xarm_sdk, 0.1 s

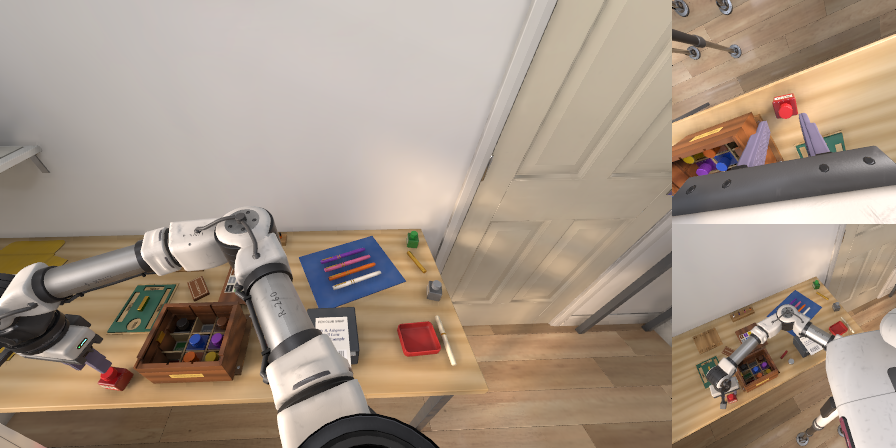R 302 552 107, 0 0 -100, -19 98 0, 42. Base. Camera 251 25 654, 72 22 -65, 30 -96 0
arm.set_servo_cartesian([301.6, 551.6, 106.7, -179.9, 0.2, -168.8])
arm.set_gripper_position(322)
base.move(0.0, 0.0, 0.0)

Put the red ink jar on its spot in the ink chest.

arm.set_servo_cartesian([300.8, 553.2, 93.6, -180.2, 0.3, -168.9])
base.move(-0.1, 0.2, 0.0)
